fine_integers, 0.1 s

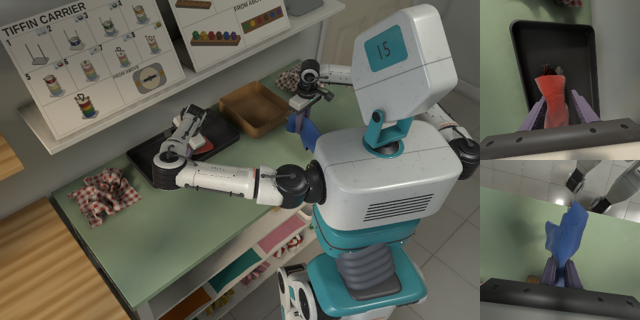R 489 45 869, 0 0 -100, -54 84 0, 16. L 522 486 817, 35 20 -92, 80 44 40, 59. Base. Camera -576 505 1942, 66 -14 -74, -21 -98 0
48873,4471,86946,-8850,30106,7,1603,52178,48629,81696,14690,24858,5237,5909,0,0,0

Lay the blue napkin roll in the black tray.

48857,4481,87036,-8862,30116,47,1326,51772,48345,83078,14666,24808,5263,6209,4,-15,-5
